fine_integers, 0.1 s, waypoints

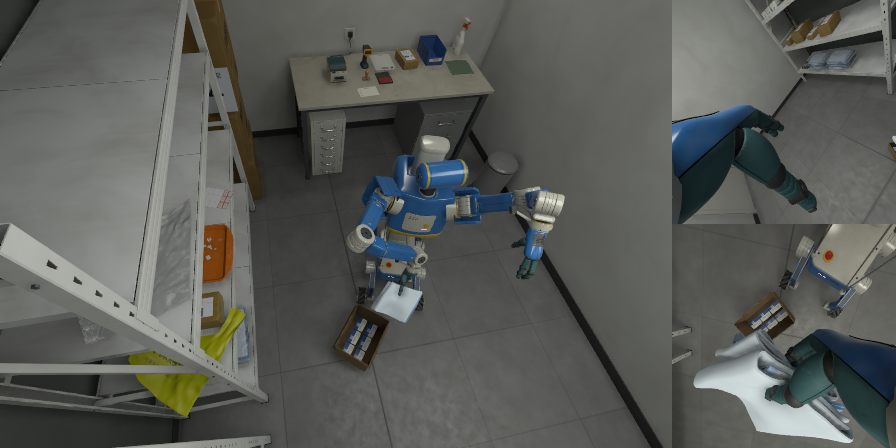R 479 -72 769, 88 -23 -42, -41 11 -91, 17, tips 16 24 126, 24 55 126, 9 57 128. L 527 226 1306, 0 0 -100, -100 0 0, 96, tips 15 12 123, 21 -106 124, 4 -106 125. Base. Camera 1094 -381 2286, -54 -3 -84, -11 99 4
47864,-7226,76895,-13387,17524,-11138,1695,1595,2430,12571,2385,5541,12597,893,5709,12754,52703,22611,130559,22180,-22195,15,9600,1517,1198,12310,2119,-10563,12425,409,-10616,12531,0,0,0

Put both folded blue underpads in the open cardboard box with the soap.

47846,-7183,73015,-13386,17426,-11202,331,1922,6600,10886,1919,3448,11535,528,4032,11885,52740,22578,126627,22187,-22197,12,9600,1517,1198,12310,2119,-10562,12425,409,-10615,12531,2,9,1
